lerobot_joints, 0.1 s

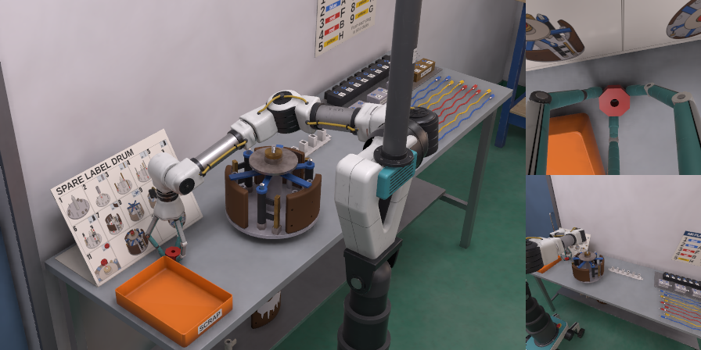R joints 83 -1 -105 76 86 -74 -151, 571 146 16, 0 0 -100, -65 -76 1, 40, tips 0 -25 199, 24 14 199, -23 14 200. Torso joints 400. Base. Camera -717 1335 1463, 52 -65 -56, -78 -63 1
{"j1.pos": 83.1, "j2.pos": -0.6, "j3.pos": -104.7, "j4.pos": 76.4, "j5.pos": 85.6, "j6.pos": -74.3, "j7.pos": -150.6, "grip.pos": 23, "thumb_x.pos": 0.0, "thumb_y.pos": -25.0, "thumb_z.pos": 198.6, "index_x.pos": 24.0, "index_y.pos": 13.8, "index_z.pos": 199.3, "middle_x.pos": -22.6, "middle_y.pos": 13.8, "middle_z.pos": 199.6, "t1.pos": 400.4, "forward.pos": 0.0, "left.pos": 0.0, "turn_left.pos": 0.0}

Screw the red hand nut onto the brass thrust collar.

{"j1.pos": 83.5, "j2.pos": -0.3, "j3.pos": -104.5, "j4.pos": 77.0, "j5.pos": 85.8, "j6.pos": -74.6, "j7.pos": -150.4, "grip.pos": 14, "thumb_x.pos": 0.0, "thumb_y.pos": -9.4, "thumb_z.pos": 194.3, "index_x.pos": 3.6, "index_y.pos": 2.3, "index_z.pos": 192.5, "middle_x.pos": -1.1, "middle_y.pos": 0.6, "middle_z.pos": 191.9, "t1.pos": 400.4, "forward.pos": 0.0, "left.pos": 0.1, "turn_left.pos": 0.0}
